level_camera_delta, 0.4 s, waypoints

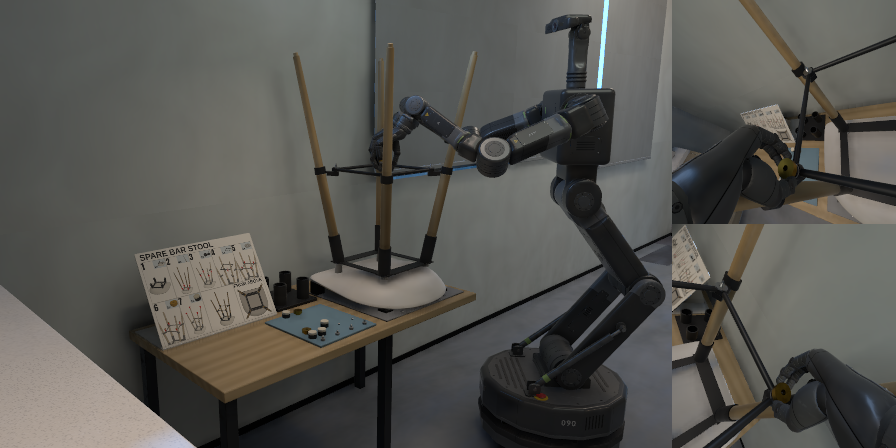R 180 220 2287, 0 100 3, -96 0 27, 20, tips 14 32 123, 24 67 125, 5 67 124, -10 40 63, -21 40 57. L 170 219 1941, 1 100 -4, 99 -2 -16, 21, tips 16 -31 124, 24 -68 125, 6 -67 125, -10 -40 62, -21 -39 56. Base. Camera 1266, 0 21 98, 100 0 0

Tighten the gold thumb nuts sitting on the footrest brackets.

R499499500501534501501t500499500i500501500m500502500r500500501l500499500 L498500500501535499502t500501500i500499500m500499500r500500501l500500501 B500500500
